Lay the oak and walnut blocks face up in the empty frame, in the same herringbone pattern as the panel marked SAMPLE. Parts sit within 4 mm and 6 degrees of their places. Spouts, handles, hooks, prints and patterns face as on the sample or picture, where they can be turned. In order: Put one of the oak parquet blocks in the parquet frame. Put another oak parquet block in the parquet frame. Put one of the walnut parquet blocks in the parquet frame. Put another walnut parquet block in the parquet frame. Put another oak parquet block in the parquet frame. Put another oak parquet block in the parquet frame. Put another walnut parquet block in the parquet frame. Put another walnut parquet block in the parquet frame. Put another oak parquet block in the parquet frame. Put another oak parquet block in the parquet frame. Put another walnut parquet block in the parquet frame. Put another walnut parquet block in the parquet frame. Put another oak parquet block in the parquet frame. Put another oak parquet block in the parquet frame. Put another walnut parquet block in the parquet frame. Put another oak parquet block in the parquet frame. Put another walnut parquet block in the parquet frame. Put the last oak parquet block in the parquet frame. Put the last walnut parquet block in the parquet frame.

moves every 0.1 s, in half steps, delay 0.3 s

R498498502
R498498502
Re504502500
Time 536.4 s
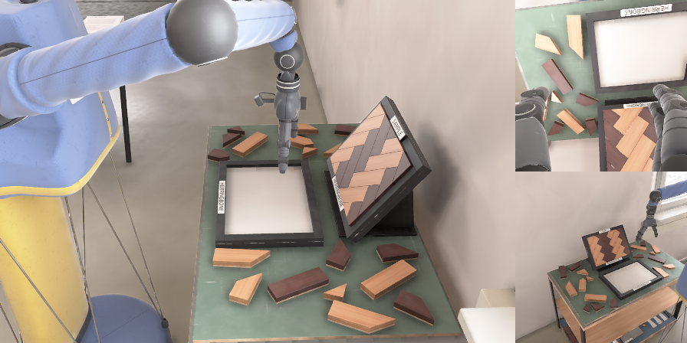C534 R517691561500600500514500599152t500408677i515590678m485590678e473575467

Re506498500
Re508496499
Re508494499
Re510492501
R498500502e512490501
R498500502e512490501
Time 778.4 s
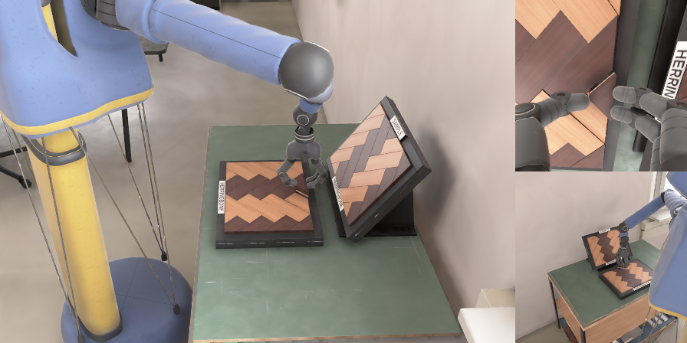C534 R534757608501600500600499503029t500473659i515525660m485525660e522614517

R494502498500500500500
R496502500
R496502500
R498502500
R498506500
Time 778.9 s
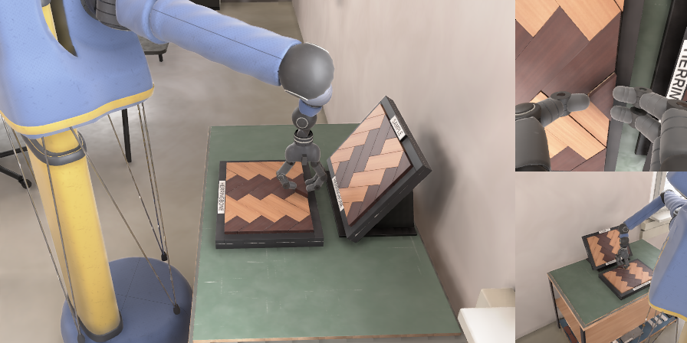C534 R533759607500600500600500503029t500473659i515525660m485525660e522615517

R498508500
R496508500
R496508500
R498508500
R498508500
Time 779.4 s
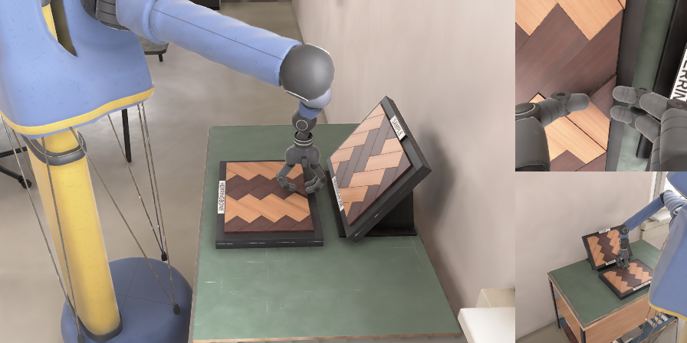C534 R533761607500600500600500503029t500473659i515525660m485525660e522616518

hold
R498496500
hold
hold
R498496500
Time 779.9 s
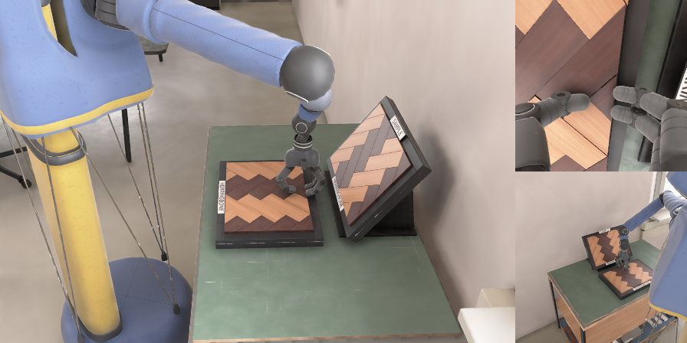C534 R533763607500600500600500503029t500473658i515525661m485525661e523616518

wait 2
Rt500506498i500495498m500495498
Rt500500499i500499500m500499500
Rt500498500i500502500m500502500
Rt500497500i500503500m500503500
Rt500497500i500504500m500504500
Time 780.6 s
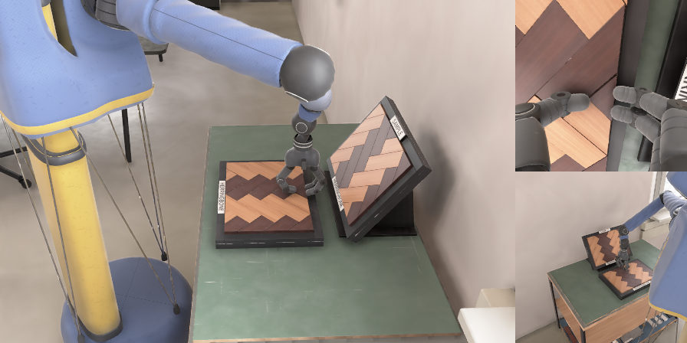C534 R533762607500600500600500503030t500473658i515525661m485525661e523616518

hold
Rt500499500m500501499
Ri500500499
R498490500t500494500i500506499m500506499
R498476500m500506500
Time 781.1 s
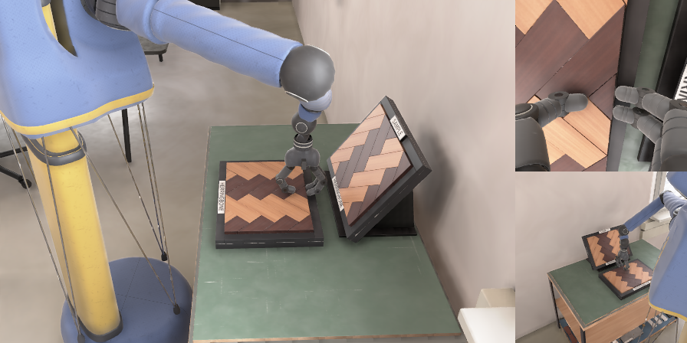C534 R533762607500600500600500503036t500470658i515529661m485529661e523616518

R498452500i500505500
R496422498t500498501
R496396500
R496376500
R496368500
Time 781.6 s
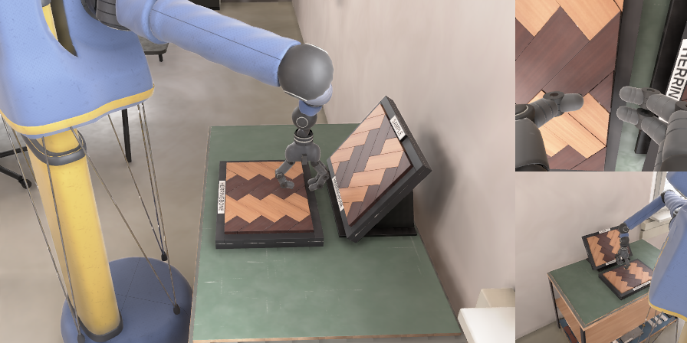C534 R533750607501600500600499503048t500464658i515534660m485534660e520613514

R496366500e480464472
R498376502
R498390502
R490412501
R474434500
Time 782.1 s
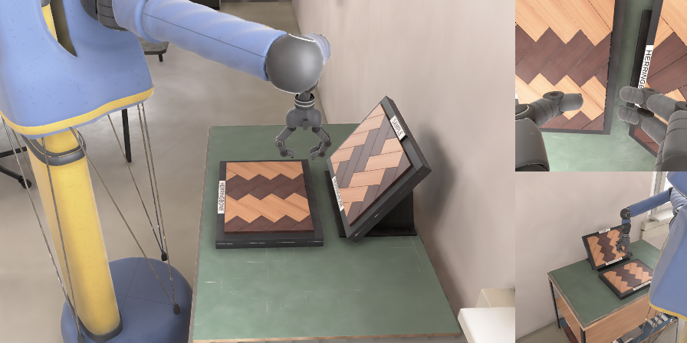C534 R533720607501600501600499503048t500464659i515534660m485534660e514604506

R466456499
R468478499
R478492500
R488498499500500502500
R492498501
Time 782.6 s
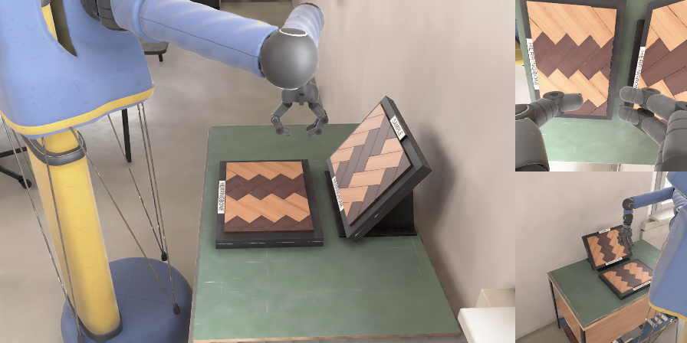C534 R527705607501600501600499503048t500464659i515534660m485534660e512602503

hold
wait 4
Re494506495
hold
hold
hold
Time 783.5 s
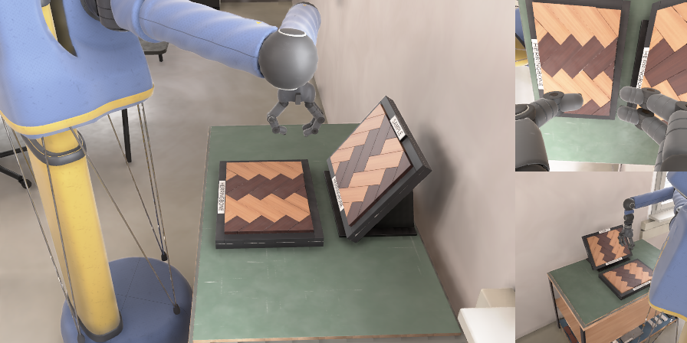C534 R526706607500600501600500503048t500464659i515534660m485534660e511602503

hold
hold
hold
hold
hold
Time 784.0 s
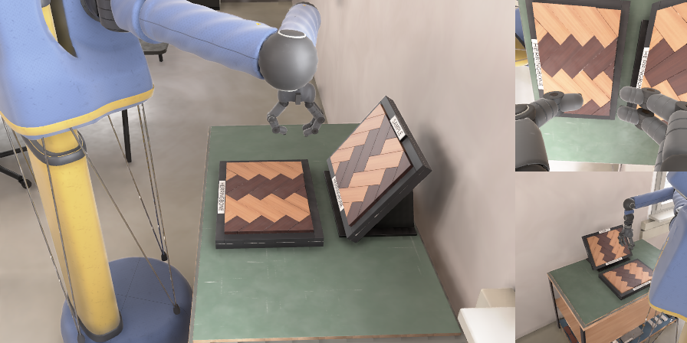C534 R526706607500600501600500503048t500464659i515534660m485534660e511603503

hold
hold
hold
hold
hold
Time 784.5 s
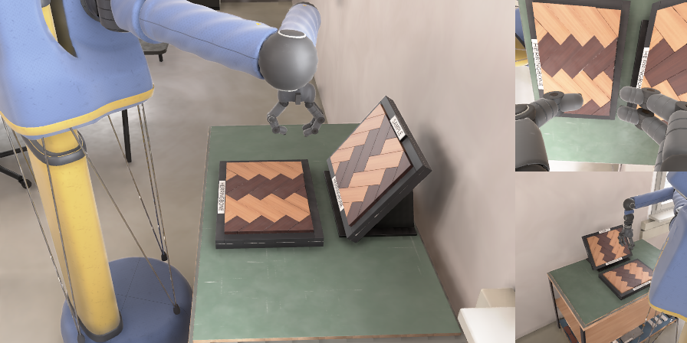C534 R526706607500600501600500503048t500464659i515534660m485534660e511603503

done
